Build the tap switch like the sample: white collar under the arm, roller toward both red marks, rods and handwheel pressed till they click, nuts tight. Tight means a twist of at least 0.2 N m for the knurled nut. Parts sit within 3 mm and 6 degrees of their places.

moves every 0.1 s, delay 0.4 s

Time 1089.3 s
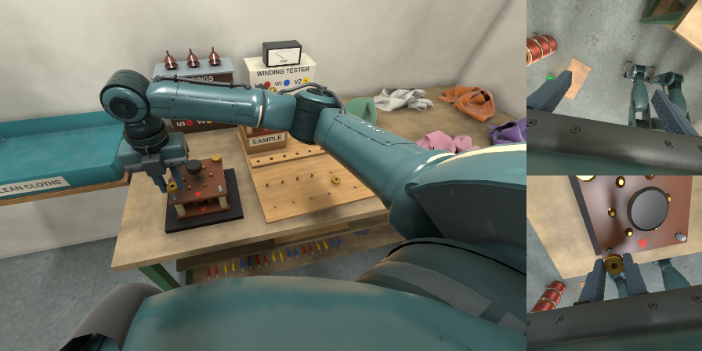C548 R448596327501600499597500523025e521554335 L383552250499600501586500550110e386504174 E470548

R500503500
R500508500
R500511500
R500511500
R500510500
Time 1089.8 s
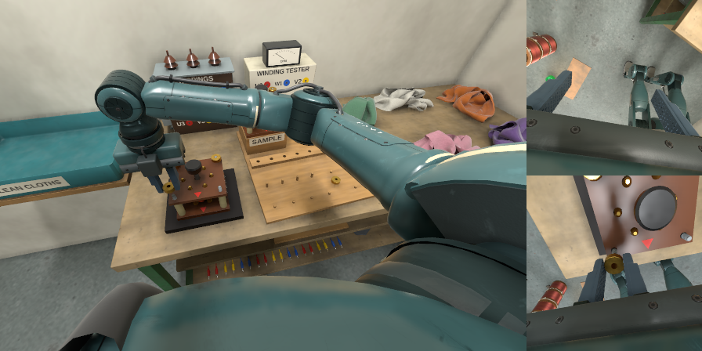C548 R447596326500600499597500523025e521554335 L383552250500600501586500550110e386504174 E470548

R500509501501500500500
R500507500
hold
R500501500
hold
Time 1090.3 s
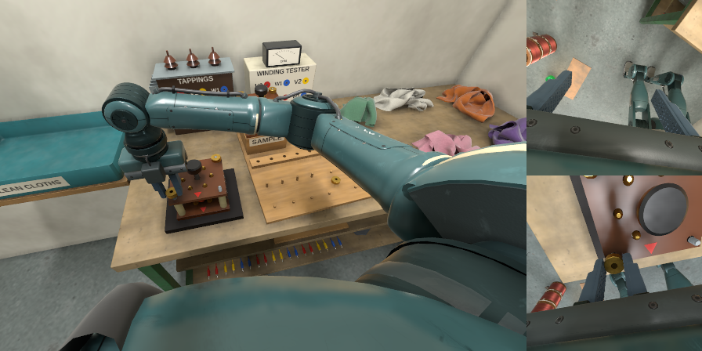C548 R447601326500600499597500523024e521557334 L383552250500600501586500550110e386504174 E470548

hold
R500500500500499500510
hold
R500500500500500500500
hold
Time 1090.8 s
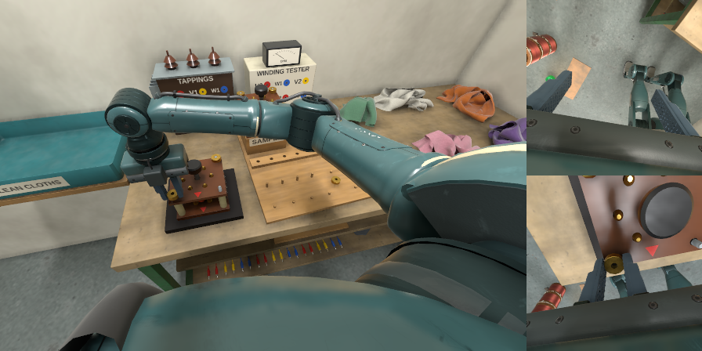C548 R447603326500600500597500523024e521558334 L383552250500600501586500550110e386504174 E470548

R498501500
R496503500
R496504496
R499502490
R499501487
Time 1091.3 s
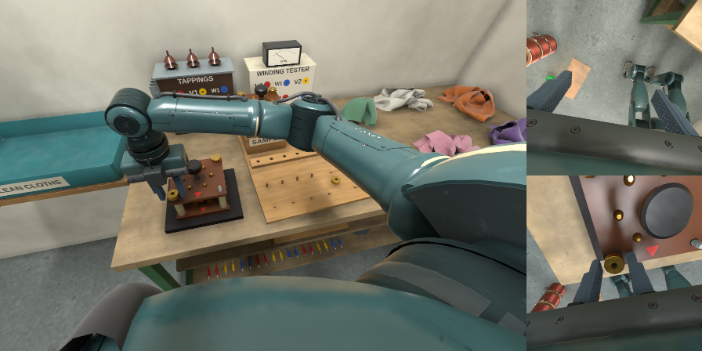C548 R447603327500600500597500524034e521558334 L383552250500600501586500550110e386504174 E470548

R495500485
R489500486
R483499490
R481499498
R483499505
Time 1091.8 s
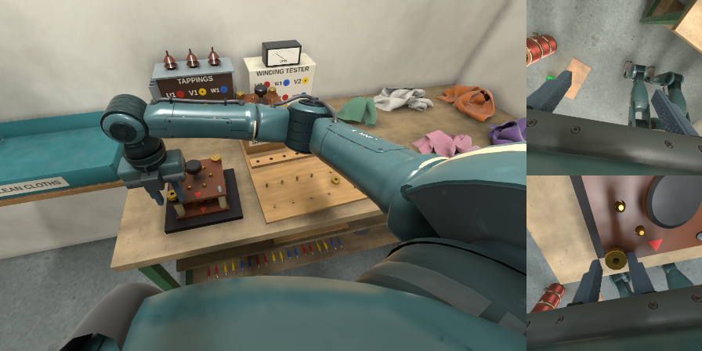C548 R446604323501600501597499523035e520558333 L383552250499600501586500550110e386504174 E470548

R487499510e492492498
R492499515
R496499518
R497499518
R500499518
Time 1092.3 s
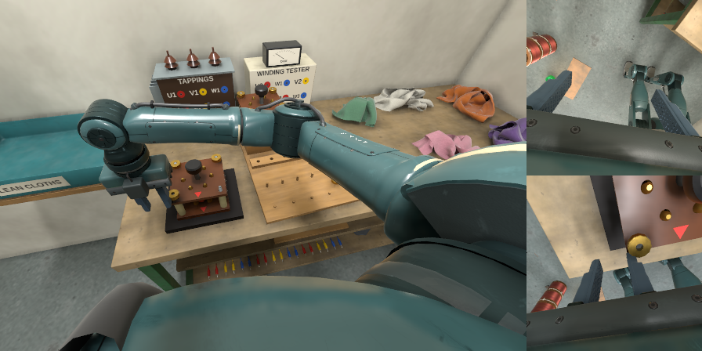C548 R439604320501600499597500524034e514558331 L383552250499600501586500550110e386504175 E470548

R505499515
R510499513
R515499509
R516499503
R515500498
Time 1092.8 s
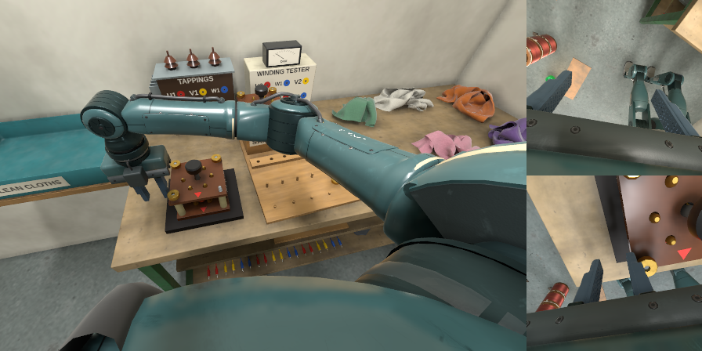C548 R437604328500600500597500524033e512556330 L383552250500600501586500550110e386504174 E470548

R512500492
R508500487
R504500484
R502500483
R500500484
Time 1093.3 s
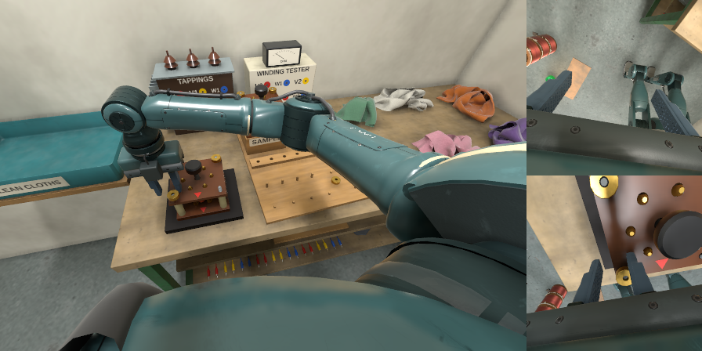C548 R444604330500600500597500524034e518556333 L383552250500600501586500550110e386504174 E470548

R496500484
R490500486
R484500490
R481500496
R483500503
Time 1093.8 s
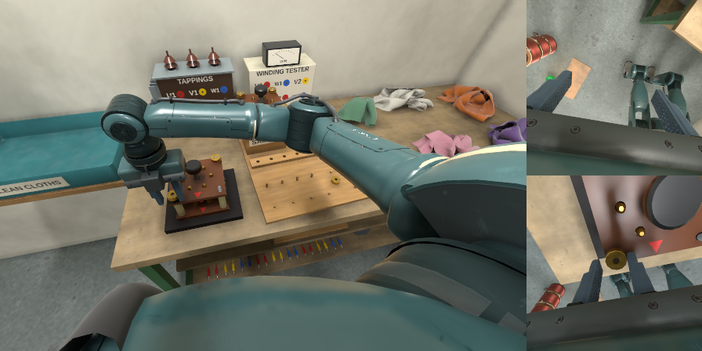C548 R446604323501600501597499524035e520558333 L383552250499600501586500550110e386504174 E470548

R486499509
R491499514
R494499518
R497499518
R500499518
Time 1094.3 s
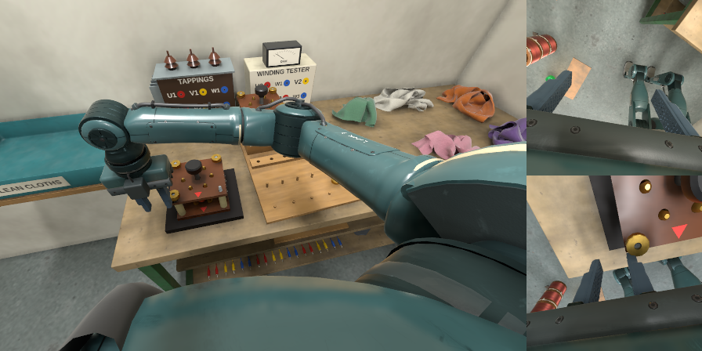C548 R440604320501600499597499524034e514558331 L383552250499600501586500550110e386504175 E470548

R503499517
R509499515
R514499510
R516499504e514498507
R515500499
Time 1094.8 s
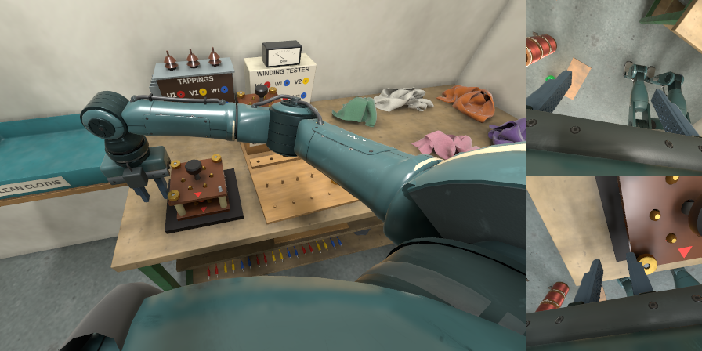C548 R437604327499600499597501524033e512557330 L383552250500600501586500550110e386504174 E470548

R513500493
R509500488
R505500484
R502500483
R500500484
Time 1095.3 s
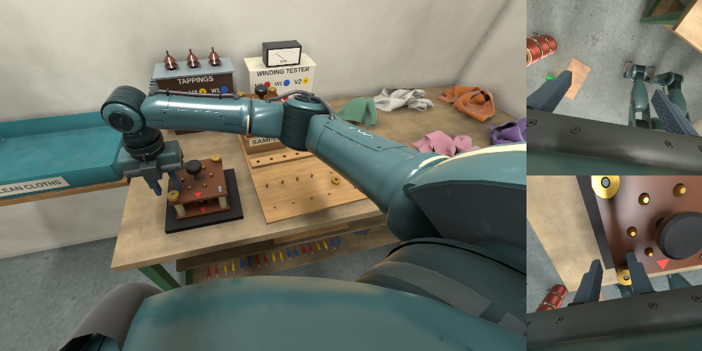C548 R444604330500600500597500524034e518556333 L383552250500600501586500550110e386504174 E470548

R496500484
R491500486
R485500490
R482500496
R482499502
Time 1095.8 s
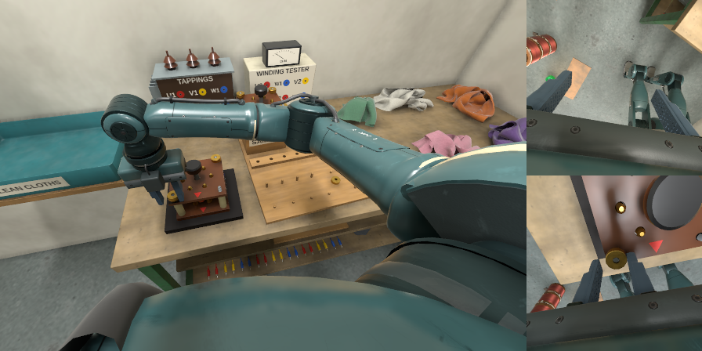C548 R446604324501600500597499524035e520558334 L383552250499600501586500550110e386504174 E470548

R486499508
R490499513
R493499517
R496499519
R499499518
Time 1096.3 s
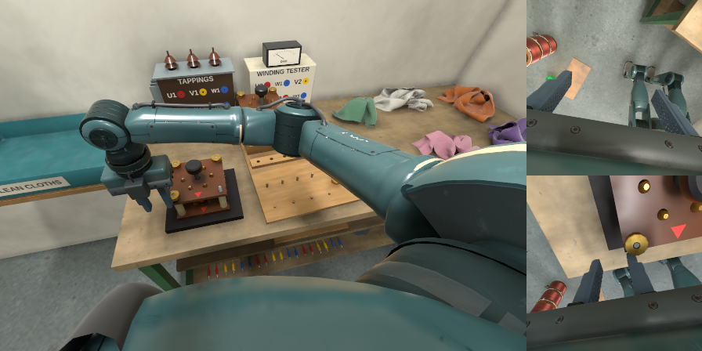C548 R440604320501600499597499524034e514558331 L383552250499600501586500550110e386504174 E470548

R503499517
R505499517
R505499516
R507499511
R511500506
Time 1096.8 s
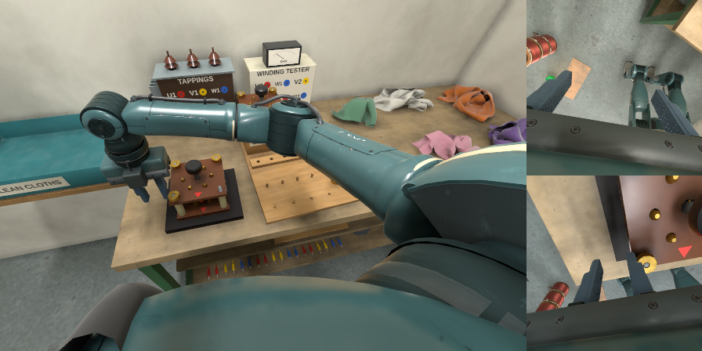C548 R437604327500600499597501524033e512557330 L383552250500600501586500550110e386504174 E470548

R516501501e515500507
R519500495e519500508
R517500489
R510500484
R504500486
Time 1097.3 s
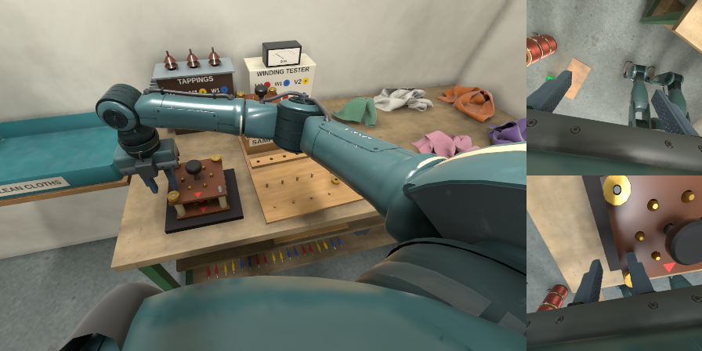C548 R441604332500600500597500524034e515556332 L383552250500600501586500550110e386504174 E470548

hold
hold
hold
hold
R499500499500477500500
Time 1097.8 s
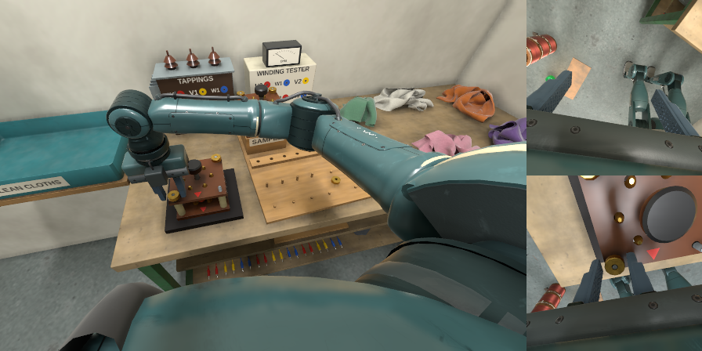C548 R447604327500600500597500524034e521557334 L383552250500600501586500550110e386504174 E470548

R500500500500455500500
R500500500500445500500
R500500500500444499500
R500500500500443499500e500491502
R500500500500443500500
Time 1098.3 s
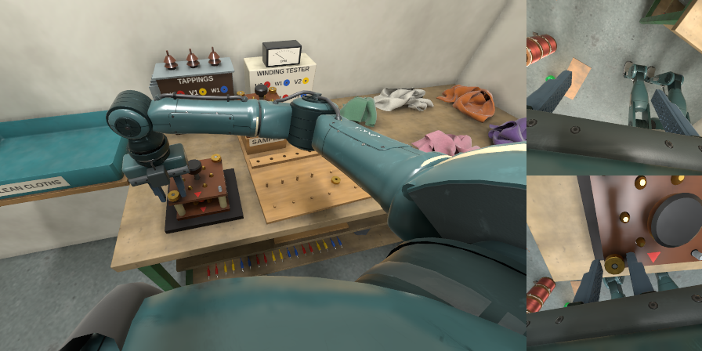C548 R447604327500600500590500544034e521557334 L383552250499600501586500550110e386504174 E470548

R500500501500443500500
R500500500500447500500
R500500499500466500500
hold
hold
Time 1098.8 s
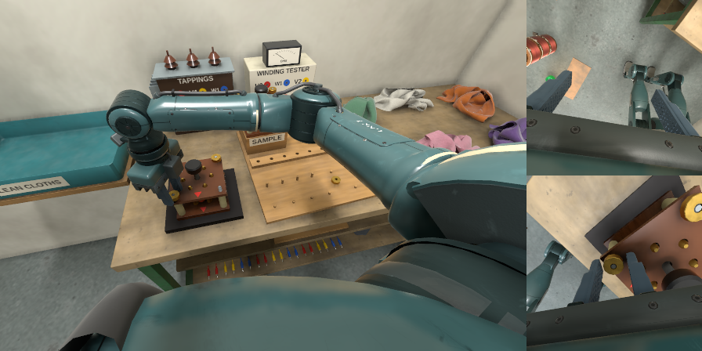C548 R447604327500600500510500600034e521554335 L383552250500600501586500550110e386504174 E470548

hold
R500500501500500500483
hold
hold
hold
R499500501501511500500
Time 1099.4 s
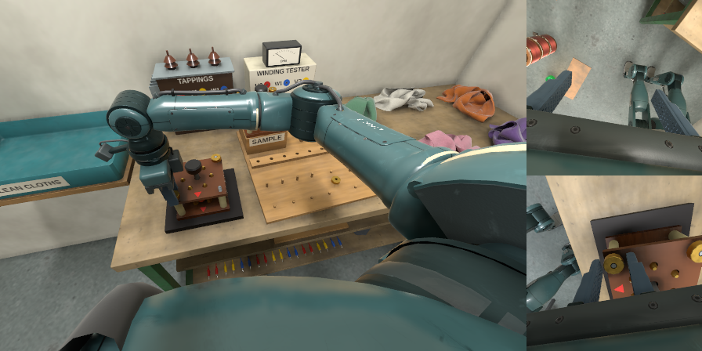C548 R447604327500600500470501595034e522553335 L383552250500600501586500550110e386504174 E470548

R499500501501531500500e501499500
R499500501500546500500
R499500501500552501500
R499500501500553501500
R499500501500553500500
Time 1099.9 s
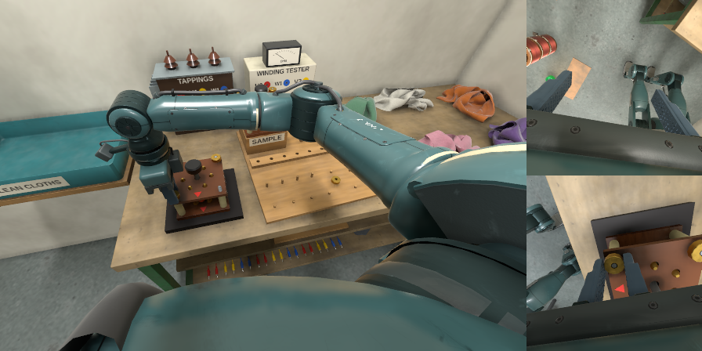C548 R447604327501600499474501597026e521553335 L383552250499600501586500550110e386504174 E470548

R499500501500552500500
R499500501500552500500e500504499
R499500501500553501500
R499500501500552501500
R499500501500553500500
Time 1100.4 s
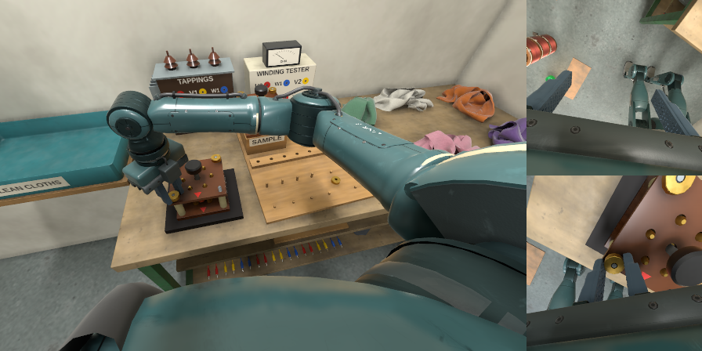C548 R447604327501600499558500581026e521556335 L383552250499600501586500550110e386504174 E470548

R499499501500553500500
R499499501501553500500e500505498
R499499501501553500500
R499500500500542501500
R498500500500522501500
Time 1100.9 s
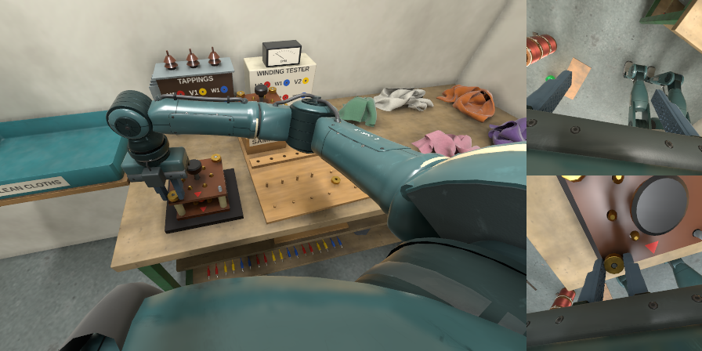C548 R447604327501600499599500511026e521559334 L383552250500600501586500550110e386504174 E470548

R498500500
R498500500500502501504
hold
hold
hold
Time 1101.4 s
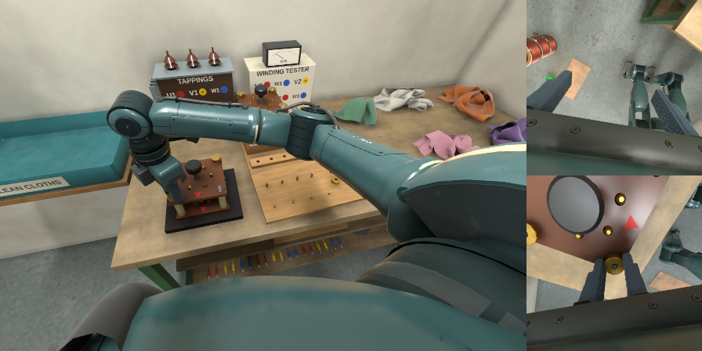C548 R447604327501600500576499435024e521562333 L383552250499600501586500550110e386504174 E470548

hold
R498500500500523501500
R498500500500542501500e499505498
R498500500500535500500
R499500501500515500490
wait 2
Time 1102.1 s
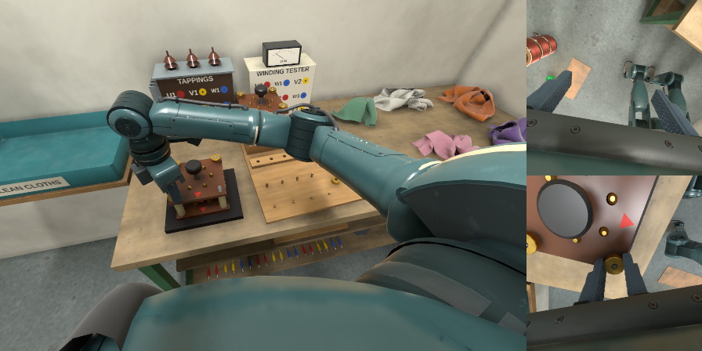C548 R447604327500600500561499421026e521562333 L383552250499600501586500550110e386504174 E470548

hold
hold
R500500501501502500510
R500500501501502500509
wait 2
R501495500
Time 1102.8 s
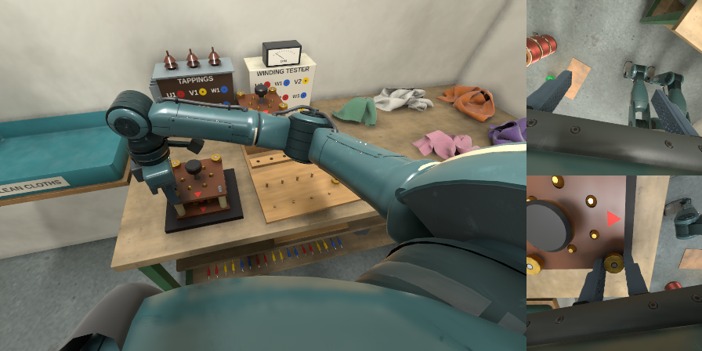C548 R447604326501600499544499410026e520563332 L383552250499600501586500550110e386504174 E470548

R502487500
R510481500500499500506
R521480499500496500500e518491509
R532485500500493500500e531487513
R539491500499490500500e538488513
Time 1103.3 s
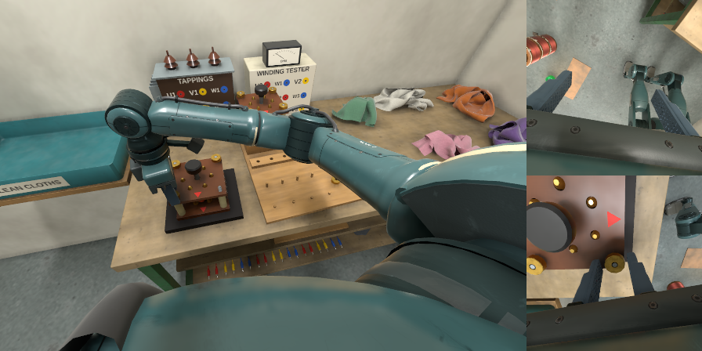C548 R447603327501600500542500409035e520563332 L383552250500600501586500550110e386504174 E470548

R546496501499487500500e545490511
R551499503499484500500e554488509
R554501506500481500500
R551503508500480500500
R548506509499480499500
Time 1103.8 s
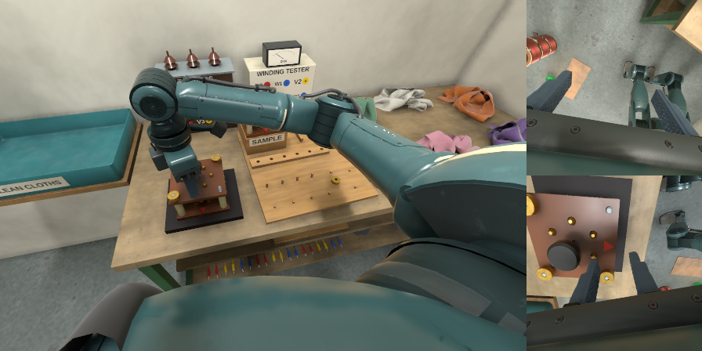C548 R459595327500600500550500414041e532558337 L383552250500600501586500550110e386504174 E470548

R545507511500480499500
R544509512500480500500
R542510513500481500500
R541511514500481499500
R539512516500480499500
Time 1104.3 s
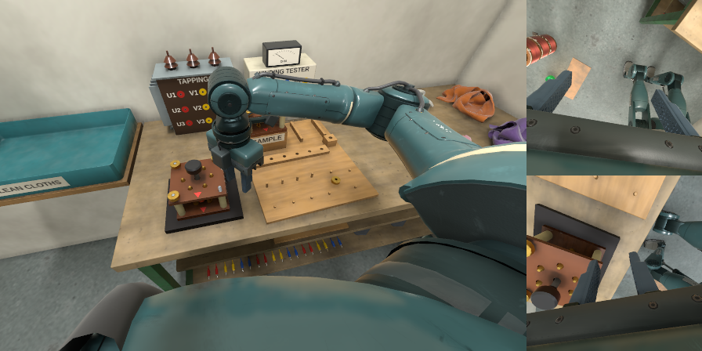C548 R488597331500600499578500438041e559555338 L383552250500600501586500550110e386504174 E470548

R539513516500480500500
R540514517500480500500
R541514517500480500500
R542514518500480500500
R544515519500480500500
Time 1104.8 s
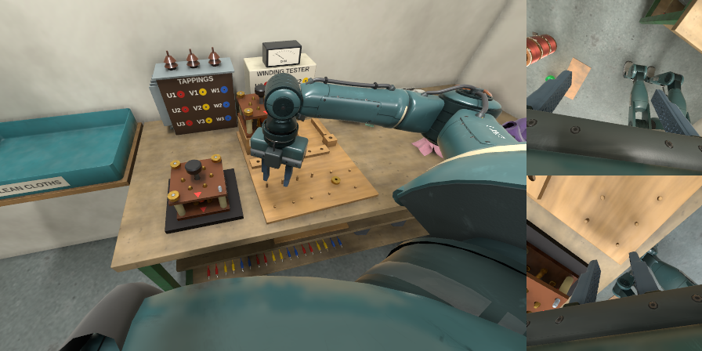C548 R510602338500600499595500469041e582553331 L383552250500600501586500550110e386504174 E470548

R547516520500480499500
R549517521500482499500
R549516520500484500500
R543514517500487500500
R530510513501491500500
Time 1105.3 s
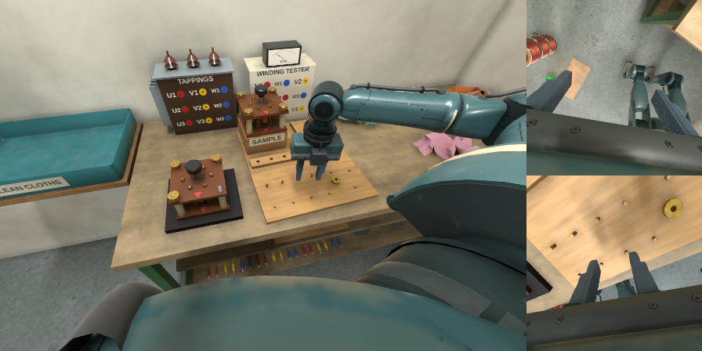C548 R532610348499600499600501505041e600548320 L383552250500600501586500550110e386504174 E470548

R517506508501495500500
hold
hold
hold
hold
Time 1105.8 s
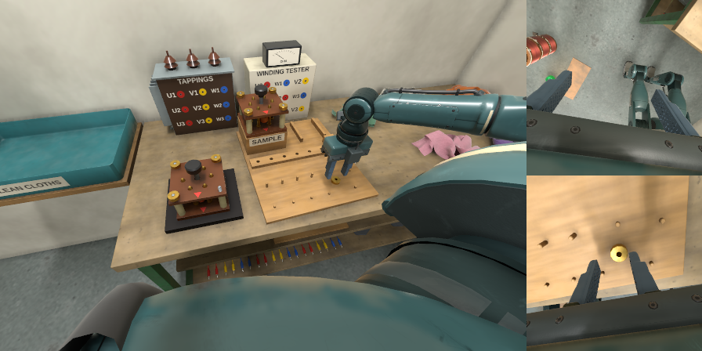C548 R553617357500600499596501527041e608543311 L383552250500600501586500550110e386504174 E470548

hold
R499500500
hold
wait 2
R500505500
R500511500
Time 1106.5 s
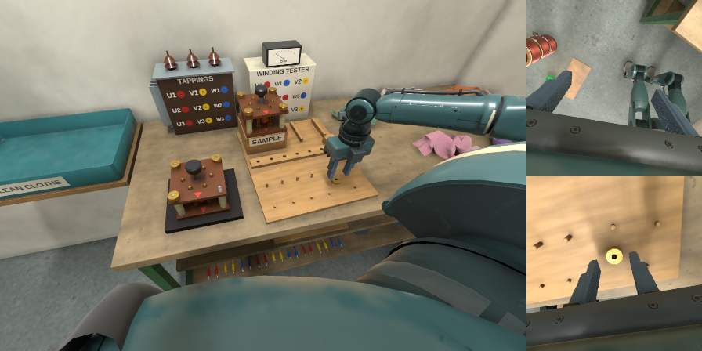C548 R553617357500600499596501528041e609542311 L383552250499600501586500550110e386504174 E470548

R500515500
R500514500
R500510500500500499500
R500505500
R500502500
hold
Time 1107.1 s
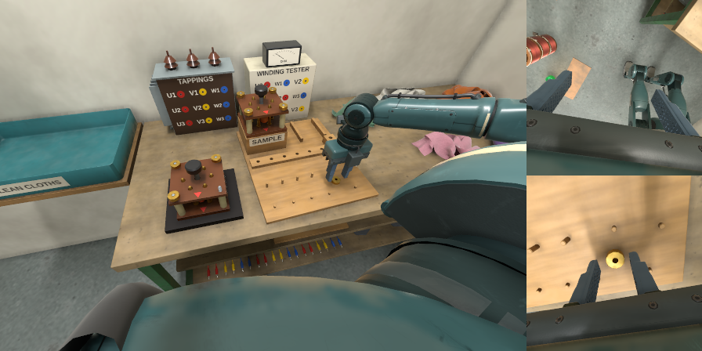C548 R553621357500600499596501528041e608543311 L383552250499600501586500550110e386504174 E470548

hold
R500500500500500500460
hold
hold
hold
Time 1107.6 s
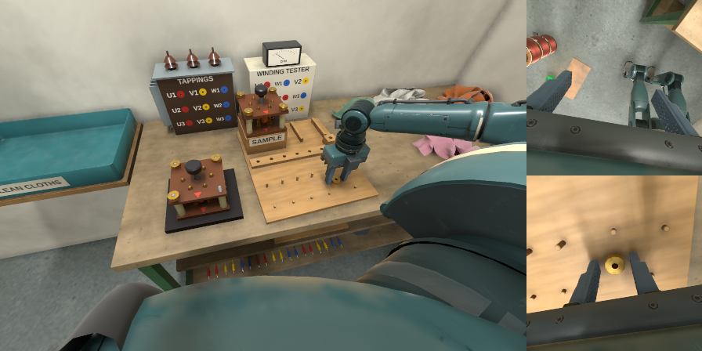C548 R553624357500600499596500528041e608544312 L383552250499600501586500550110e386504174 E470548

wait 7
R501500500
hold
hold
hold
R498492500
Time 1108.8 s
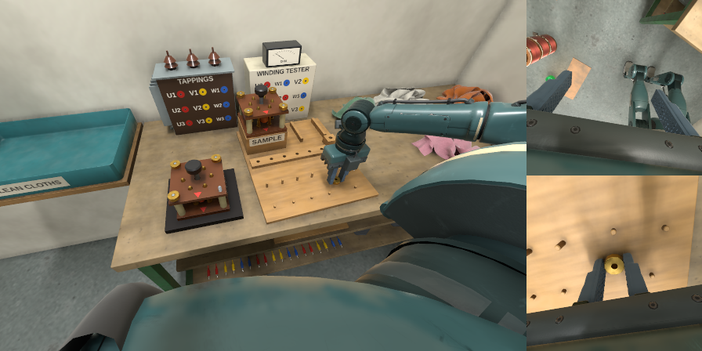C548 R553624357500600499596500528026e608544312 L383552250500600501586500550110e386504174 E470548

R493485498
R478481494
R464483489
R453484487
R449484486499501500500e477512523
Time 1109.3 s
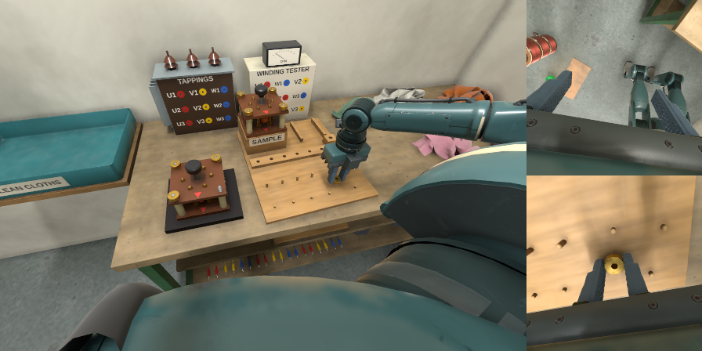C548 R553622357500600499596500528026e608544312 L383552250499600501586500550110e386504174 E470548

R447484484
R447485484500501501500
R447485484
R448485485500501500500
R447484485500501500500
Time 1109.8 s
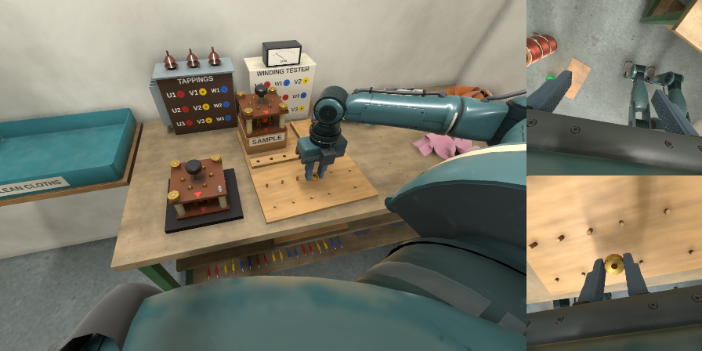C548 R532613351501600499596500527026e601548319 L383552250499600501586500550110e386504174 E470548

R447484485500501500500
R447485484500501500500e450503519
R447485484500501500500
R448485485500501501500
R451486486
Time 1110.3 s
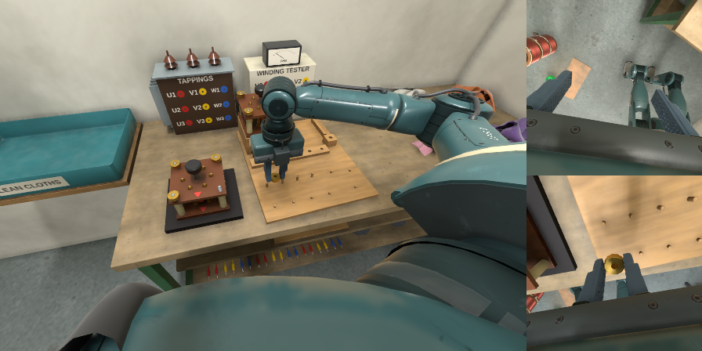C548 R504605342500600499597500526026e581554332 L383552250499600501586500550110e386504174 E470548

R462489489
R475492493
R488496497
hold
R500500500500501500500
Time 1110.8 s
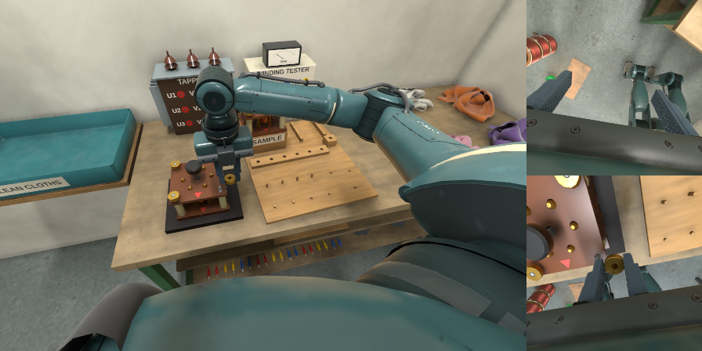C548 R478597334500600499597500524026e554556339 L383552250499600501586500550110e386504174 E470548

hold
hold
R501506500
R501512500
R500513500
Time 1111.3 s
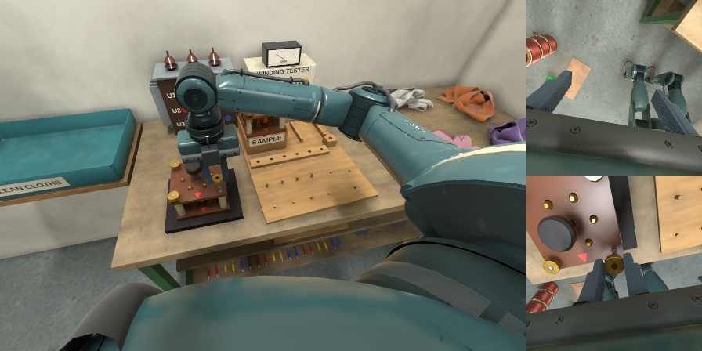C548 R473596333500600499597500524026e547555339 L383552250499600501586500550110e386504174 E470548

R500511500
R500510500
R500509500501500499500
R500505500
R500501500500500500500
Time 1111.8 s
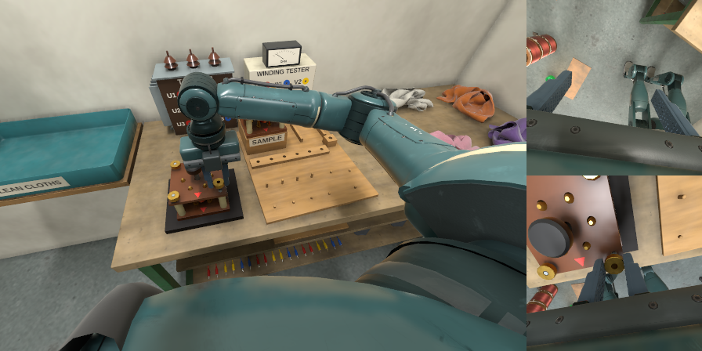C548 R473600333500600499597500524026e547557339 L383552250500600501586500550110e386504174 E470548

hold
hold
R500500499500500500510
R500500499500500500508
hold
hold
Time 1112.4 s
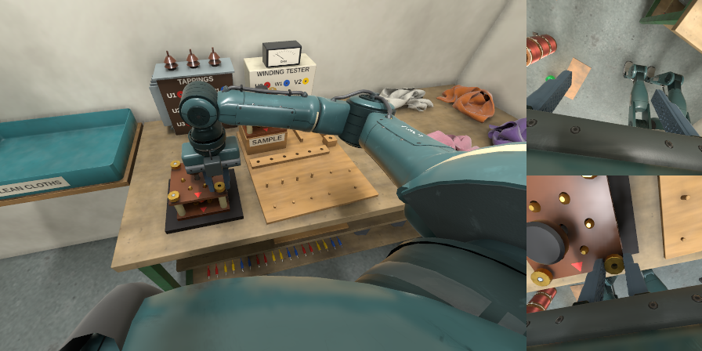C548 R473603333501600500597499524026e547559338 L383552250500600501586500550110e386504174 E470548

R502501501
R504504502
R504504505
R501503510
R502501515
R506501515
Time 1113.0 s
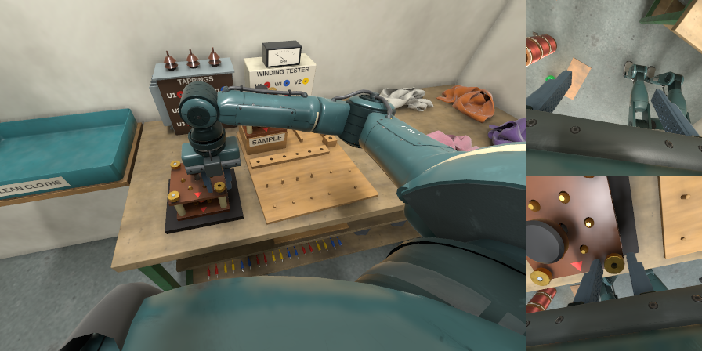C548 R474603333501600500597499524034e547559338 L383552250500600501586500550110e386504174 E470548

R511500513
R515500508
R516500502e515496500
R515500497
R511500492
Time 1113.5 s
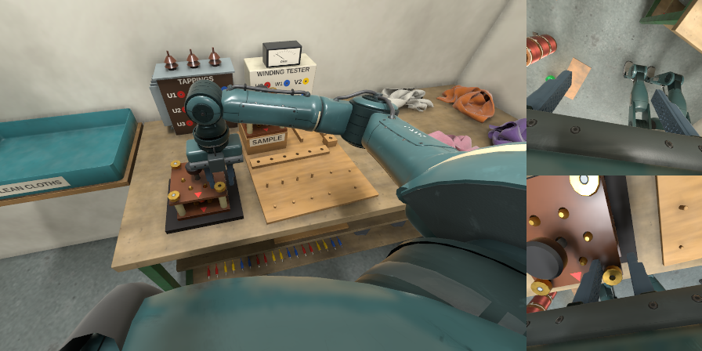C548 R475604338500600499597500524035e549559338 L383552250500600501586500550110e386504174 E470548

R508500487
R504500484
R502500483
R499500484
R495500485
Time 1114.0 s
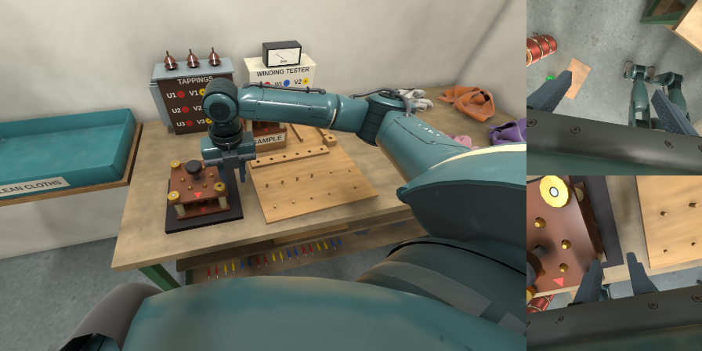C548 R482604339501600500597499523034e556558338 L383552250500600501586500550110e386504174 E470548

R490500487
R484500491
R482500498
R483500504
R487499510
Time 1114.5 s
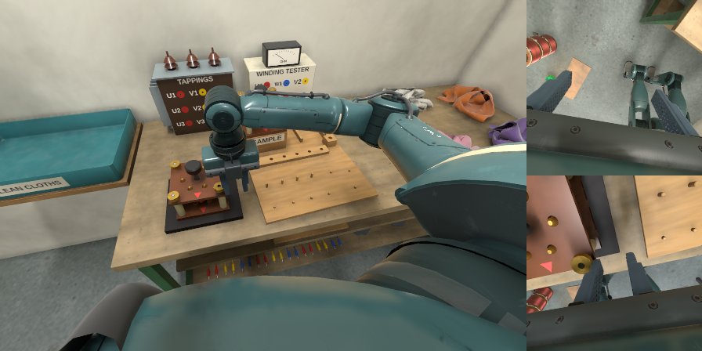C548 R483604331502600500597499523033e556559338 L383552250499600501586500550110e386504174 E470548

R491499516
R495499519
R497499518
R500500518
R504500516
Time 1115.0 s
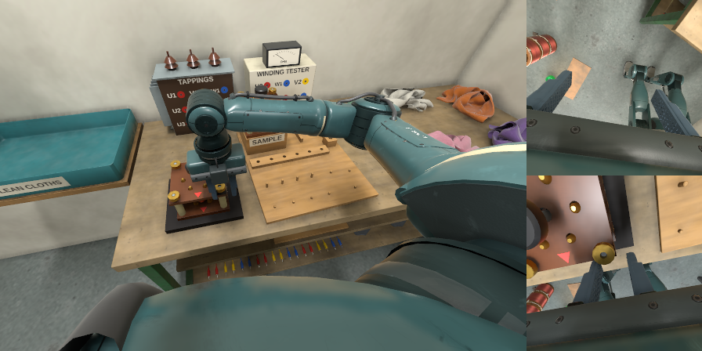C548 R476605330501600499597499524034e550560338 L383552250499600501586500550110e386504175 E470548

R510500514
R516500509
R517500503
R515500498
R512500493
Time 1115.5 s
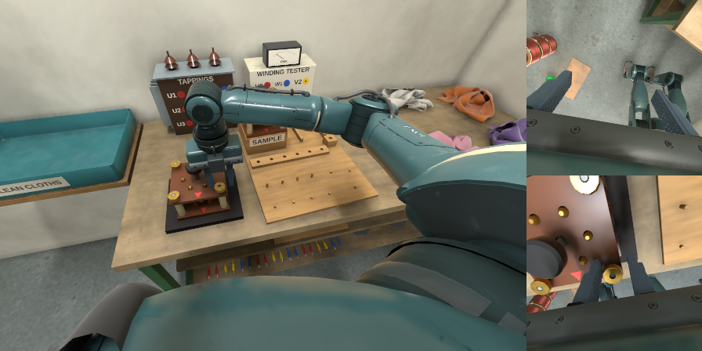C548 R474604337500600499597500524035e549559339 L383552250500600501586500550110e386504174 E470548

R508500487
R505500484e505498500
R502500484
R499500484
R496500485
